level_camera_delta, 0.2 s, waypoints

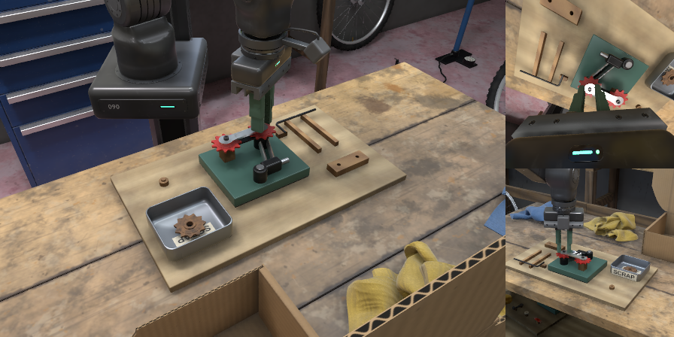R 13 407 598, -1 100 0, -46 0 -89, 18. Camera 491, 0 65 76, 100 0 0

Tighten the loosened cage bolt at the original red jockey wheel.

R500500500500500499482
